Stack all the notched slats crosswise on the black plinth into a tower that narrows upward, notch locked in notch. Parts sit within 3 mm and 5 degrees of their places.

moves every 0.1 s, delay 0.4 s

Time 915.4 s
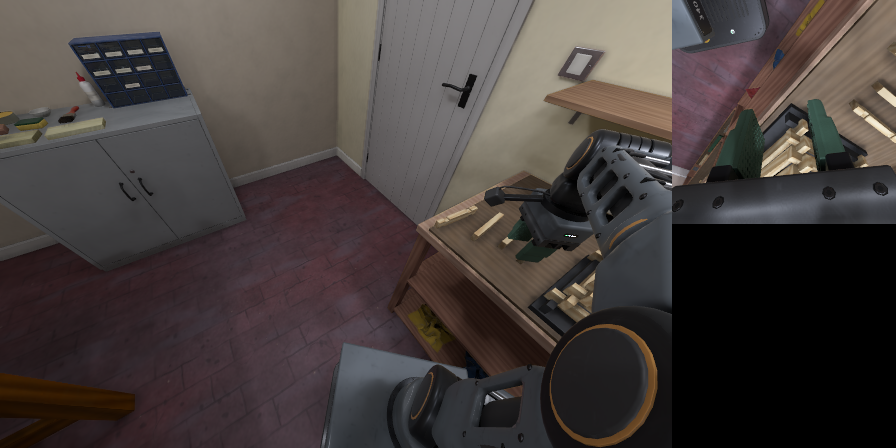C548 R593593315500600499521501598041e544537248

B468497585
B469497583
B470497580
B471497577
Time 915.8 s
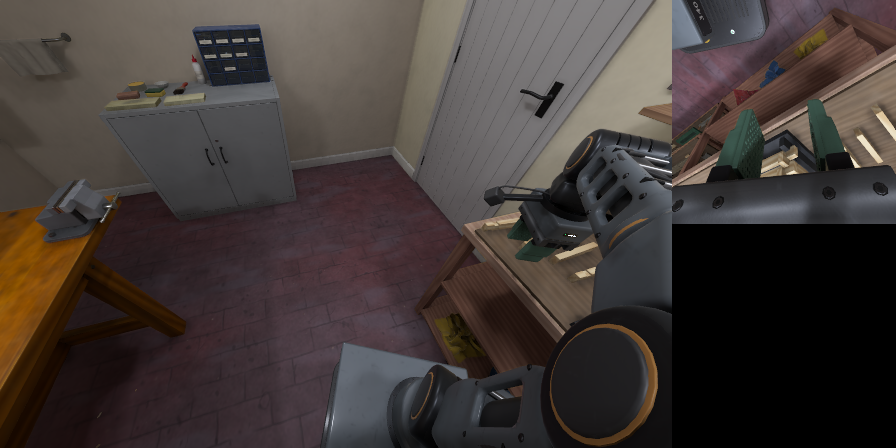C548 R593593315500600499521501598041e544537248

B473497574
B474497570
R501500500 B475497566
B477498561
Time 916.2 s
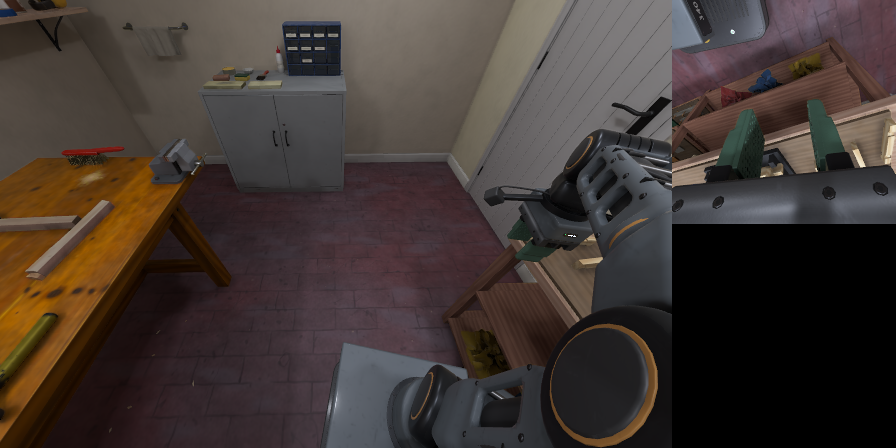C548 R593593315500600499521501598041e544537248

B479498556
B481498553
B482498549
B484498543
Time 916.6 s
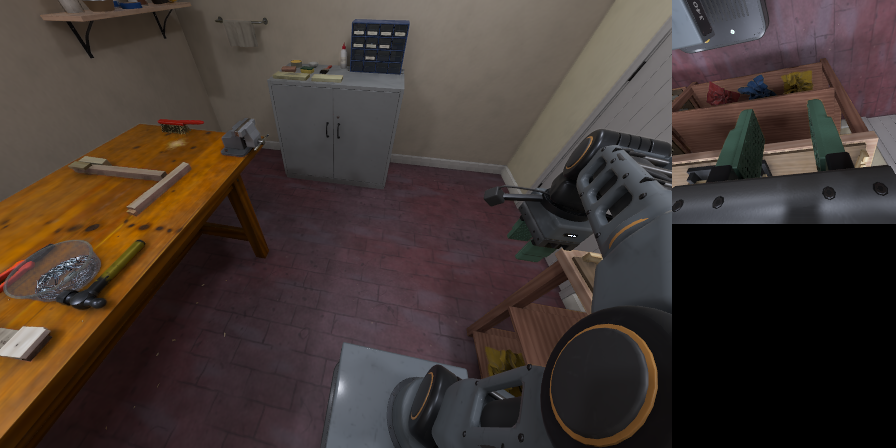C548 R593593315500600499521501598041e544537248

B486498537
B488498533
R501500500 B490499527
B492499521
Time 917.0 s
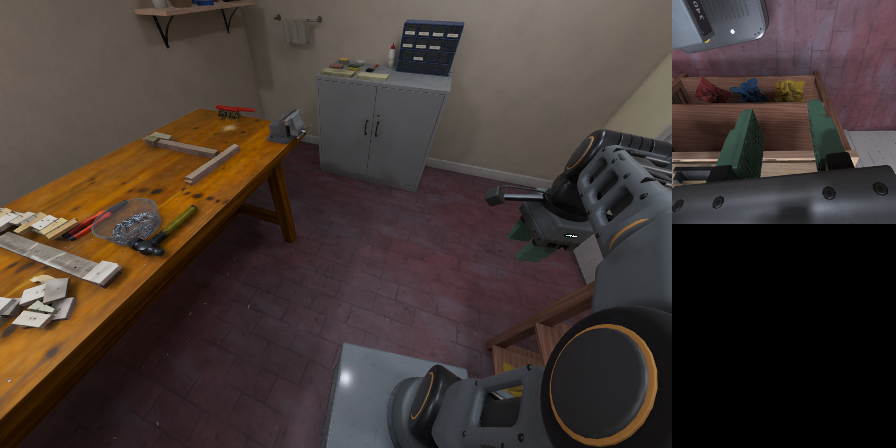C548 R593593315500600499521501598041e544537248

B495499516
B497499511
B498499504
B490499495
